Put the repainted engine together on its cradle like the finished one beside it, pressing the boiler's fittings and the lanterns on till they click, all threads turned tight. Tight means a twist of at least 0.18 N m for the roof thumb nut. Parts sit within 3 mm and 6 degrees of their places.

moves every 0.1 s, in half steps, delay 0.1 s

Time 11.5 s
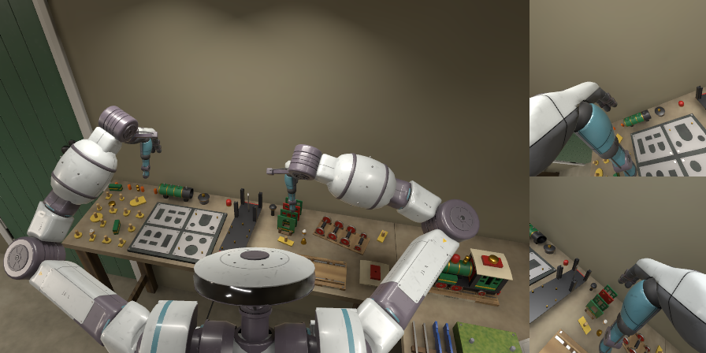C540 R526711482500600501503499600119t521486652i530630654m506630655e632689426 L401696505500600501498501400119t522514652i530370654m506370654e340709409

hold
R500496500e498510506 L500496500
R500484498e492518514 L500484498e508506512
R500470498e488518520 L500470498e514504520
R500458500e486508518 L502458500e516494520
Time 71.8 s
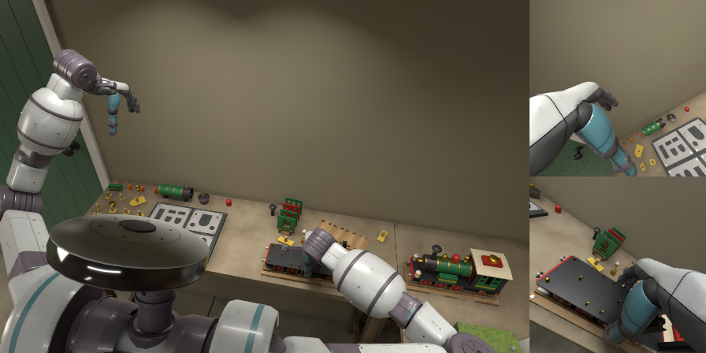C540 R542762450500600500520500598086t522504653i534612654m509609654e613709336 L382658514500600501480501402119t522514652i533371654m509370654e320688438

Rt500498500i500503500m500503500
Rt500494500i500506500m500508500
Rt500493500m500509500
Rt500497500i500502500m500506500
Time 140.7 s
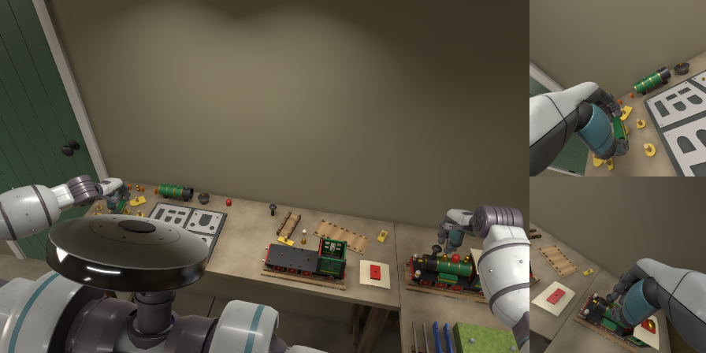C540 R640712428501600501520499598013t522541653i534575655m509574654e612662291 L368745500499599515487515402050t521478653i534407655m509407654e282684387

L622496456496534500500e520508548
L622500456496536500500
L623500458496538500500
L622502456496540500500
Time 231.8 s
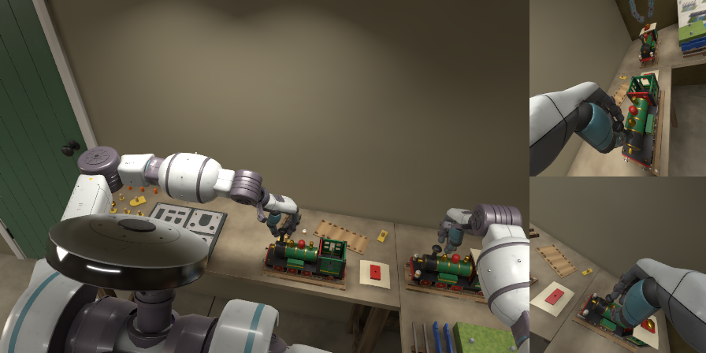C540 R640712428501600500521500598016t521540653i534576655m509576655e612663291 L516728453501600501412501453023t521463653i534421655m509420655e379673463

hold
hold
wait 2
L498500501
L499502503501500497500
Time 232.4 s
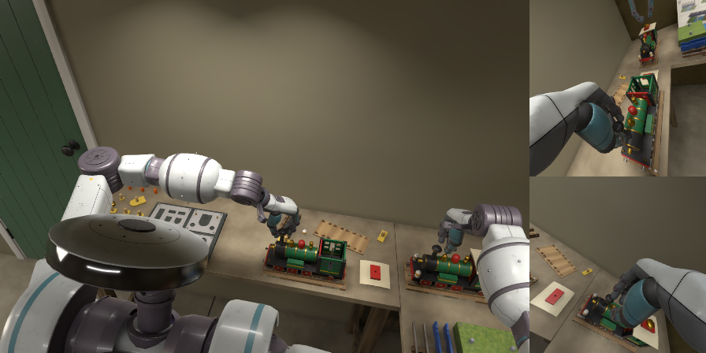C540 R640712428501600500521500598016t521540653i534576655m509576655e612663291 L516728453501600501412501453023t521463653i534421655m509420655e379674463

hold
L501504502501500497500
L501506502
L500510500
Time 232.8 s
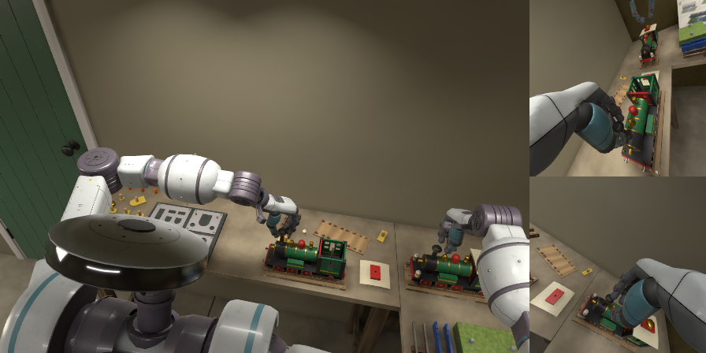C540 R640712428501600500521499598016t521540653i534576655m509576655e612663291 L516729454502600501412503453023t521463653i534421655m509420655e378675463

L500510500
L500510500
L500510500
L500510500
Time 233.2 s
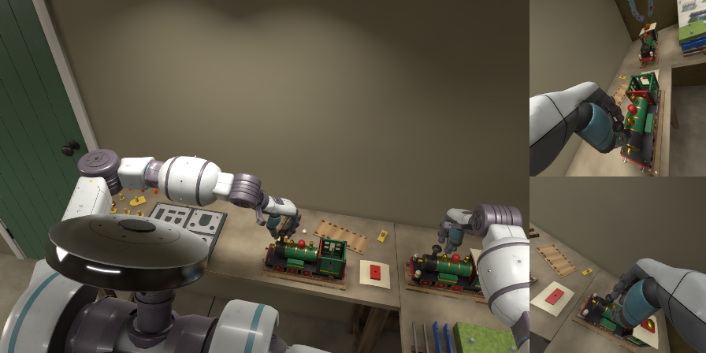C540 R640712428501600500521499598016t521540653i534576655m509576655e612663291 L516731454502600501412503453023t521463653i534421655m509420655e378676463

L500508500
L500506500
hold
hold
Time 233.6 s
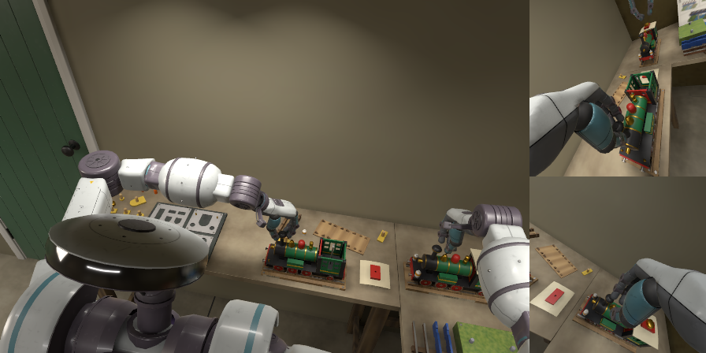C540 R640712428501600500521499598016t521540653i534576655m509576655e612663291 L516732454502600501412503453023t521463653i534421655m509420655e378677463

hold
Lt500495499i500502499m500503499
Lt500499500i500501500m500501500
Lt500501500i500499500m500499500
Lm500499500
Lt500501500i500499500m500499500
Li500498500m500499500
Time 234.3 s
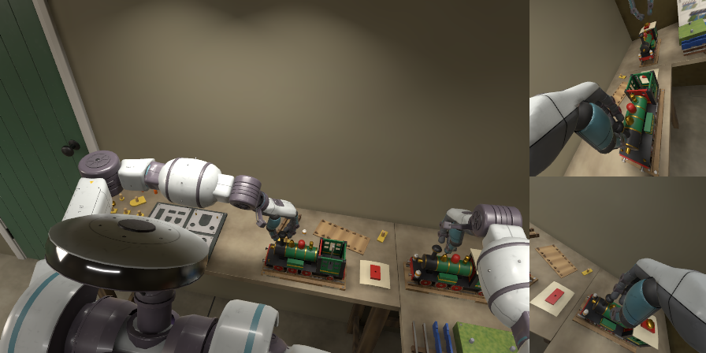C540 R640712428501600500521499598016t521540653i534576655m509576655e612663291 L516732454502600501412503453026t521465653i534420655m509419655e378677463

Lt500505500i500494500m500495500
Lt500506500i500494500m500493500
Lm500496500
Lt500502500
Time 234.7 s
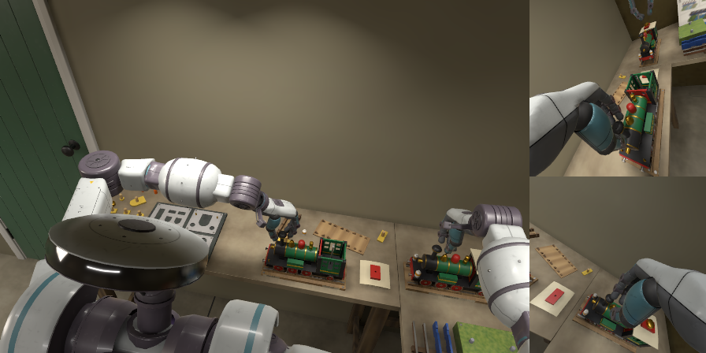C540 R640712428501600500521499598016t521540653i534576655m509576655e612663291 L516732454502600501412503453037t521470654i534414655m509413655e378677463

hold
hold
L500488500t500494500i500505500m500504500
L500466500t500493500i500506500m500506500e502474499
L512450519502502499500i500506500m500506500e506466500
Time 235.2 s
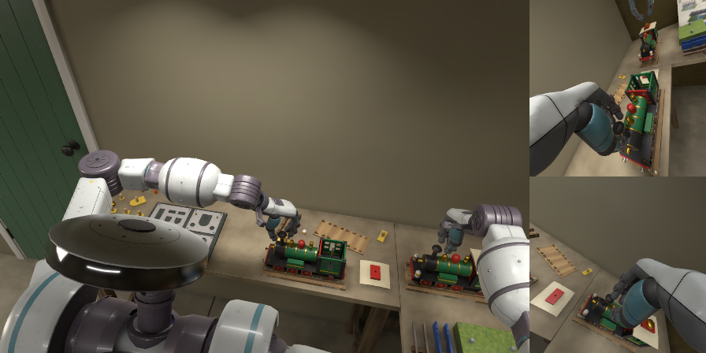C540 R640712428501600500521500598016t521540653i534576655m509576655e612663291 L516730454502600501412503453030t521467654i534417655m509416655e378675463

L535450553504508499500t500499500i500502500m500502500e524474502
L556466586505514496500t500496499i499503499m500503499e537490503
L567484605505516496500t500499500i500502500e544504505
L569508611507518495500t500497499e551518504
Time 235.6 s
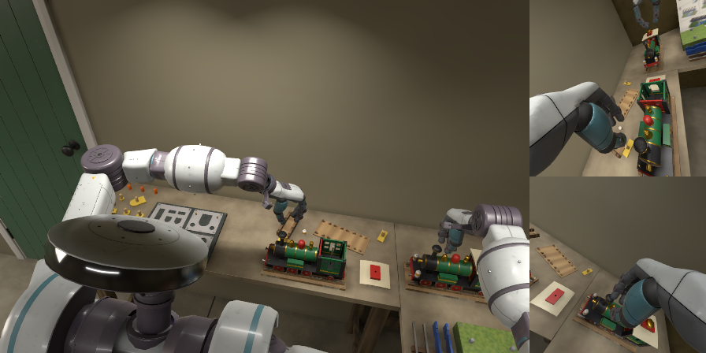C540 R640712428502600500521499598016t521540653i534576655m509576655e612663291 L526722469504600504408505461022t521463653i533421654m509420654e385672464

L565536606509520496500t501493498i500504499m500504499e557534504
L557566590511520496500t500499500i500501500m500501500e550550502
L542600567511520494500t500499500i500502500e539568500
L528620547511520494500t500496499i500503499m500501499e523576498
